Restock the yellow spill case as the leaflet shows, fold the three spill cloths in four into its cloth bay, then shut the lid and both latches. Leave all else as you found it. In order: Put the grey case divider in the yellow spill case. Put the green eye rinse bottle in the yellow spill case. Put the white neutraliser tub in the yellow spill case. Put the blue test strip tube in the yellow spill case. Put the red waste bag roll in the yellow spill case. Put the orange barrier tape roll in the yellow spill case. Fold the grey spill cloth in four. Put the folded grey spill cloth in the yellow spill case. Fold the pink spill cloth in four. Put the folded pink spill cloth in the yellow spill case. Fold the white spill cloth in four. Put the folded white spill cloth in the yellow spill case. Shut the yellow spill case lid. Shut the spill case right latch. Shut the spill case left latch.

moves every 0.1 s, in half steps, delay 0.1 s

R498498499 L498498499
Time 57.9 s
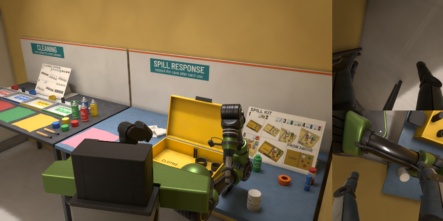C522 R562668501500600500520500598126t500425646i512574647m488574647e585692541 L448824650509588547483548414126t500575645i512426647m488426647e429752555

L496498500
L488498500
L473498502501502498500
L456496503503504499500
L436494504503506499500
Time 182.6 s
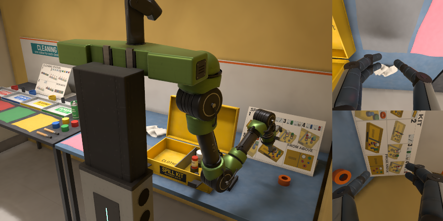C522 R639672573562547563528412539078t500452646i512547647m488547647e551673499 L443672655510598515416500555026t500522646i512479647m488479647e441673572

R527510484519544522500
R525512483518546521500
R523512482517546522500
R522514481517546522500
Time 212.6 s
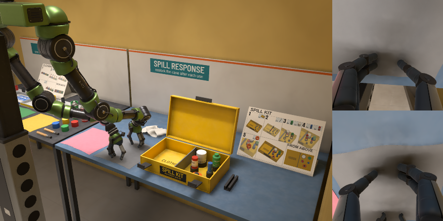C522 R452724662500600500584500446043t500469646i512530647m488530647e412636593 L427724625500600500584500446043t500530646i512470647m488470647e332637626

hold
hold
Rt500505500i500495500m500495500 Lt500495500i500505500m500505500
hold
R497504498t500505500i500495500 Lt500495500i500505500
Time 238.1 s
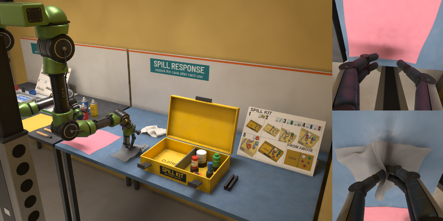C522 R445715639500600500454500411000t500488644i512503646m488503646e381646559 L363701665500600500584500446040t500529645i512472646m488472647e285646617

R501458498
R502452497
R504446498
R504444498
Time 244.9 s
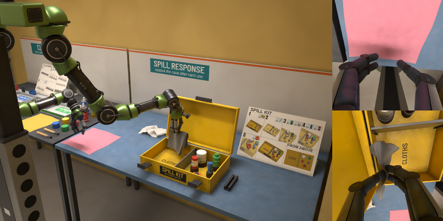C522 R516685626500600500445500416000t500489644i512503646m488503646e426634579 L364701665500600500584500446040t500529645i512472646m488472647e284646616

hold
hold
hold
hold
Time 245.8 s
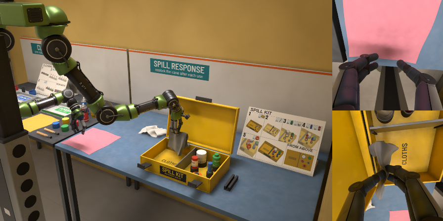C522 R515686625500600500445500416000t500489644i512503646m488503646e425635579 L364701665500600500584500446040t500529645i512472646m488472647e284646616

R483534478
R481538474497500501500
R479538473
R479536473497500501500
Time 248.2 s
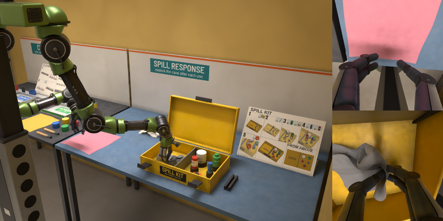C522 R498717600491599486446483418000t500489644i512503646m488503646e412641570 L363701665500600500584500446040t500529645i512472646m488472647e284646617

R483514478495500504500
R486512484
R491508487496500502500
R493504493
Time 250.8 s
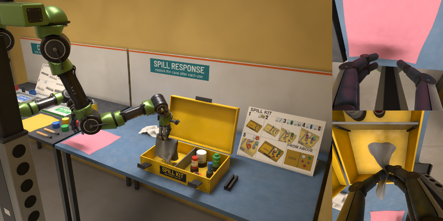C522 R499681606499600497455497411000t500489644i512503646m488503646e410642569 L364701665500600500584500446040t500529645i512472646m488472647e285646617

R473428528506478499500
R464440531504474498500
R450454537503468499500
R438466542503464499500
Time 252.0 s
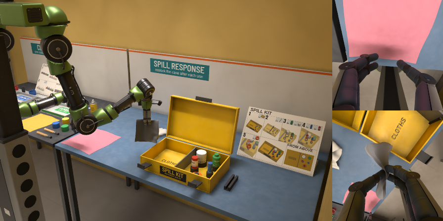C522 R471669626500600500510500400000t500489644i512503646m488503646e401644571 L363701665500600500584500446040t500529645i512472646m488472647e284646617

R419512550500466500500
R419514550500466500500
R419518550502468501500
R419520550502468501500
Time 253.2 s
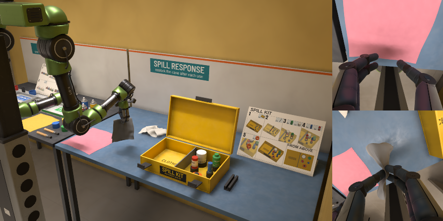C522 R434678650501600500558500419000t500489644i512503646m488503646e391645571 L363701665500600500584500446040t500529645i512472646m488472647e285646617

R421526550500468500500
R421526550500468500500
R426526546500468500500
R431526542502470501500
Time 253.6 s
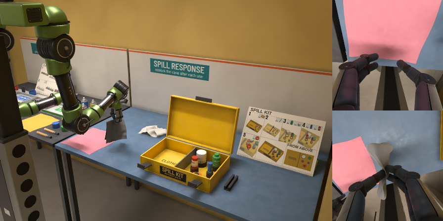C522 R422682658501600500571499430000t500489644i512503646m488503646e391645574 L363701665500600500584500446040t500529645i512472646m488472647e285646617

R442522536501472503500
R451518528501478503500
R466514521502484501500
R475510513500488500500
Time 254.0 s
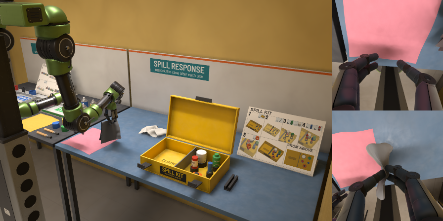C522 R414685663500600500580500440000t500489644i512503646m488503646e391645576 L363701665500600500584500446040t500529645i512472646m488472647e284646617

hold
R491502504
R496500500
R498500499502500501500
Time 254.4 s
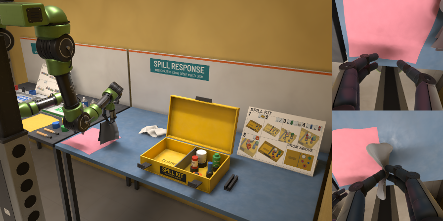C522 R412686664500600500582500443000t500489644i512503646m488503646e391645577 L363701665500600500584500446040t500529645i512472646m488472647e284646617

hold
hold
R498498499
R499500497
R503504495
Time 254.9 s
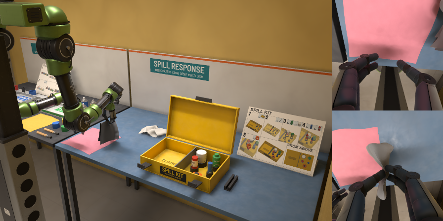C522 R412686664500600500582500442000t500489644i512503646m488503646e390645577 L363701665500600500584500446040t500529645i512472646m488472647e284646617

R508512491500498500500
R516522486
R523532482500496500500
R530540479500496500500
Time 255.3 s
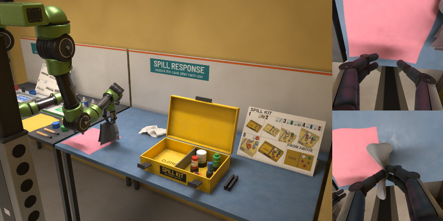C522 R414688663500600500582500443000t500489644i512503646m488503646e391645576 L363701665500600500584500446040t500529645i512472646m488472647e284646617

R535546475500496500500
R539546472500496500500
R540546471
R543544470502498501500
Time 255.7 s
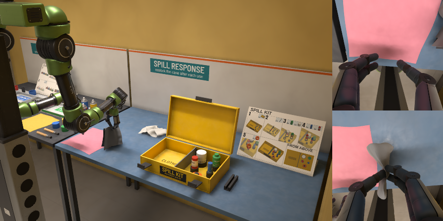C522 R419695660499600500583501445000t500489644i512503646m488503646e391645575 L363701665500600500584500446040t500529645i512472646m488472647e284646617

R544544468503498502500
R546542468502500504500
R546542468502500504500
R546542468502500504500
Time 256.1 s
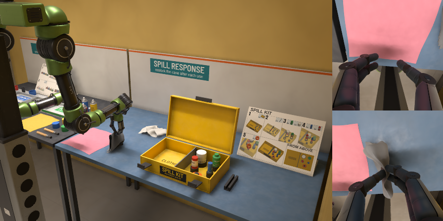C522 R426702655498600501584503445000t500489644i512503646m488503646e392645574 L363701665500600500584500446040t500529645i512472646m488472647e284646617

R546542468502500504500
R545542467503500502500
R546538468503500502500
R547534466503500502500
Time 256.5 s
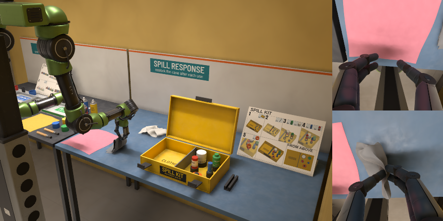C522 R434709650496600503584505445000t500489644i512503646m488503646e395645574 L363701665500600500584500446040t500529645i512472646m488472647e284646617

R550528465
R551522464
R554518463
R555514461
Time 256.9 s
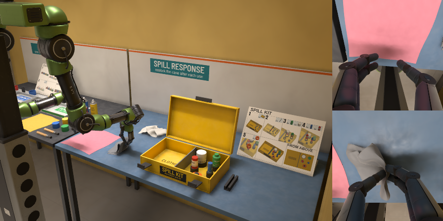C522 R442714645494600504583507445000t500489644i512503646m488503646e398644575 L363701665500600500584500446040t500529645i512472646m488472647e284646617

R556510460
R558508461
R556510460
R556510460
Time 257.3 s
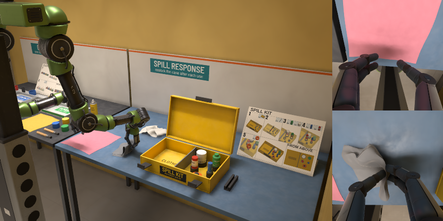C522 R451716639494600504584507445000t500489644i512503646m488503646e402643576 L363701665500600500584500446040t500529645i512472646m488472647e284646617

R554508463
R550508465
R543504470
R531504477
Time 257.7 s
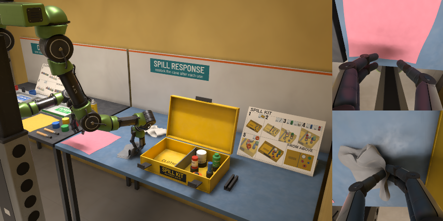C522 R459717634494600504583507445000t500489644i512503646m488503646e407642577 L363701665500600500584500446040t500529645i512472646m488472647e284646617

R520502484
R510500492
hold
hold
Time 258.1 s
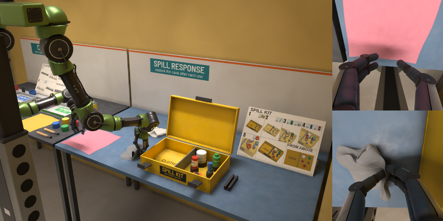C522 R463718632495600504584507445000t500489644i512503646m488503646e408642577 L363701665500600500584500446040t500529645i512472646m488472647e284646617

hold
R499492502500502500500
R497482505498506499500
R494466513497512498500
R492452521498518496500
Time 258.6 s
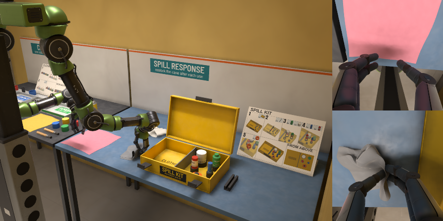C522 R463717632495600504583506444000t500489644i512503646m488503646e408642577 L363701665500600500584500446040t500529645i512472646m488472647e284646617

R491436530496524495500
R490426534496530495500
R491422537496532495500
R492426540496536495500
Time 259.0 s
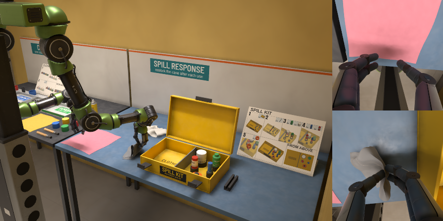C522 R462707636498600502575503434000t500489644i512503646m488503646e404643576 L363701665500600500584500446040t500529645i512472646m488472647e284646617

R495438542498538496500
R497450543497540498500
R500462545498542499500
R502468546500542500500
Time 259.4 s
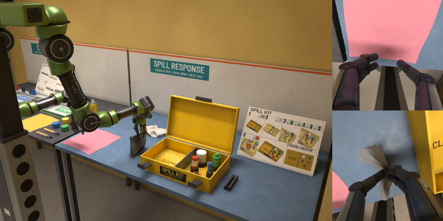C522 R461698643500600500560500420000t500489644i512503646m488503646e403643577 L363701665500600500584500446040t500529645i512472646m488472647e284646617

R503472547501544498500
R503474547503544499500
R502474549501544498500
R505474548501544498500
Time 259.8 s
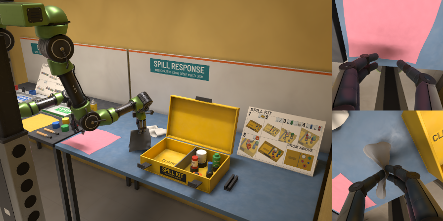C522 R462694650500600500540500408000t500489644i512503646m488503646e403643579 L363701665500600500584500446040t500529645i512472646m488472647e284646617

R504474550501544498500
R505476548500544500500
R503476547502544501500
R503478544502544501500
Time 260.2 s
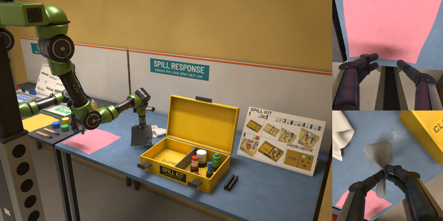C522 R463690658500600500517500401000t500489644i512503646m488503646e404642582 L363701665500600500584500446040t500529645i512472646m488472647e284646617

R503480540503544499500
R503486533501544498500
R503492525501544498500
R503498518501544498500
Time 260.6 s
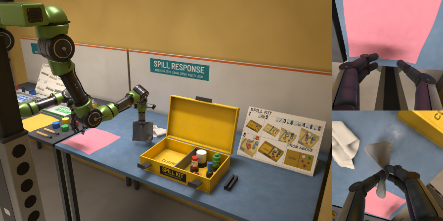C522 R464688664500600500493500400000t500489644i512503646m488503646e404641584 L363701665500600500584500446040t500529645i512472646m488472647e284646616

R504504512500544500500
R502508508500542500500
R499512502500538500500
R496516495501534498500
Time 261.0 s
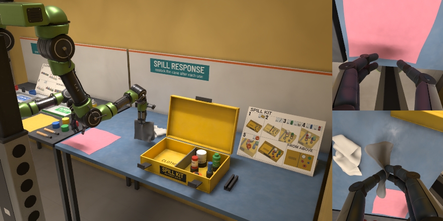C522 R465688666500600500470500404000t500489644i512503646m488503646e403641584 L363701665500600500584500446040t500529645i512472646m488472647e284646616

R488524485501526498500t500518491
R484530476501518498500
R479536470
R476538463500506500500
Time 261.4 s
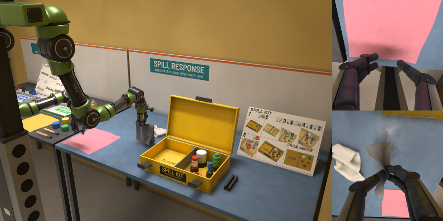C522 R463692664500600500458500409000t500489644i512503646m488503646e400643581 L363701665500600500584500446040t500529645i512472646m488472647e284646616

R474540462500504500500
R473542460500504500500
R473542460
R473542460
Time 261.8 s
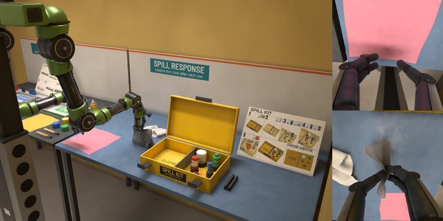C522 R459699659500600501455500411000t500489644i512503646m488503646e395644576 L363701665500600500584500446040t500529645i512472646m488472647e284646617

R473540460500502500500
R473538460
R472540459
R472540459
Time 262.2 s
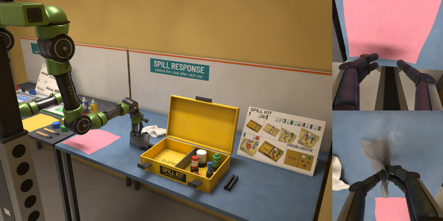C522 R456705653500600501454500411000t500489644i512503646m488503646e391645570 L363701665500600500584500446040t500529645i512472646m488472647e284646617

R472540459
R472540459
R472538459
R471536456
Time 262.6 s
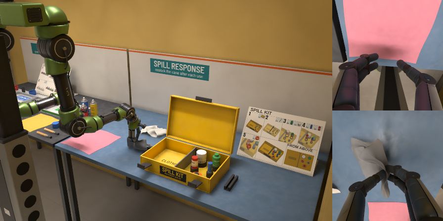C522 R451712647500600501454500411000t500489644i512503646m488503646e386646565 L363701665500600500584500446040t500529645i512472646m488472647e285646617

R471530456
R469526452
R467520451
R465518450
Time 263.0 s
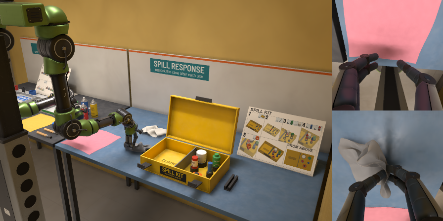C522 R447717640500600500454500411000t500489644i512503646m488503646e381646560 L363701665500600500584500446040t500529645i512472646m488472647e285646617

R465516447
R466516448
R469512452
R470512457
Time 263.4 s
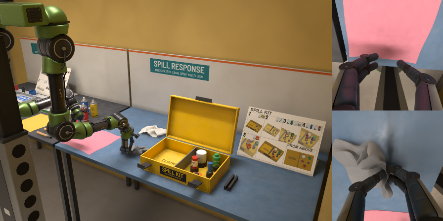C522 R442719632500600501454501411000t500489644i512503646m488503646e376645554 L363701665500600500584500446040t500529645i512472646m488472647e285646617

R476510466
R484506476
hold
hold
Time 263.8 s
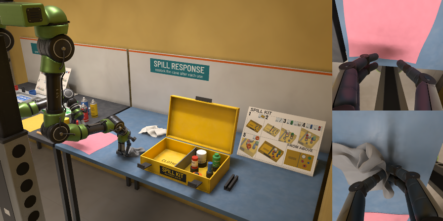C522 R439721627500600501454501411000t500489644i512503646m488503646e372645550 L363701665500600500584500446040t500529645i512472646m488472647e285646617

hold
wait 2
Rt500510495i500495497m500493496
Rt500494499i500512500m500511499
Rt500483501i500523501m500522500
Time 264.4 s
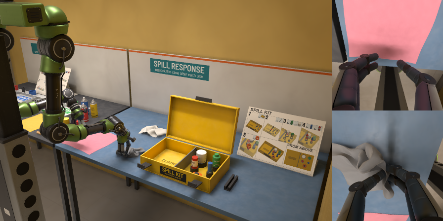C522 R439721627500600500454500411000t500489643i512504645m488505646e372645550 L363701665500600500584500446040t500529645i512472646m488472647e285646617

Rt500480502i500526501m500525500
Rt500485502i500518501m500518501
Rt500494501
Ri500502500m500502500
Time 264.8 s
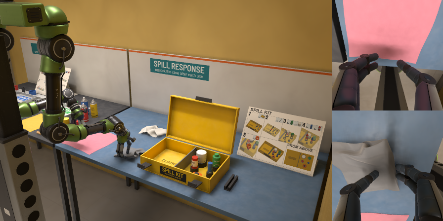C522 R438721627500600500454500411040t500471645i512528646m488528646e372645550 L363701665500600500584500446040t500529645i512472646m488472647e285646617

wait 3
R498490499
R497478501
R496462502
R495448504
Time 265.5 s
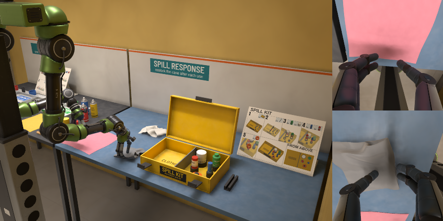C522 R438718627500600501454500411040t500471646i512528646m488528646e372645550 L363701665500600500584500446040t500529645i512472646m488472647e285646617

R494440506
R494436510
R491436514
R493436515
